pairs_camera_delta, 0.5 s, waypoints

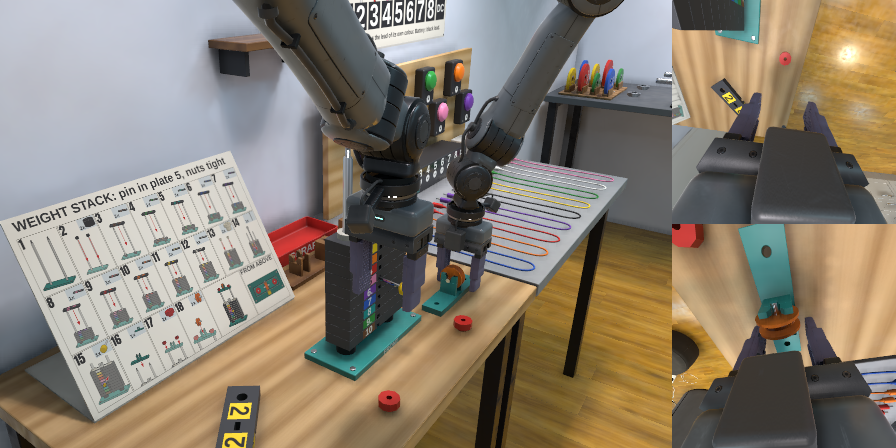R 238 106 1143, -1 92 39, -80 -24 54, 58. L 63 83 738, 0 91 41, 81 24 -53, 62. Base. Camera 577, 0 -92 -40

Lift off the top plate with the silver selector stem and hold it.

R: position x=-20 y=-67 z=-73 rotation rx=+0.3 ry=-0.3 rz=-0.3 | L: position x=+1 y=+1 z=+1 | base forward=+0 left=+0 turn_left=+0.0
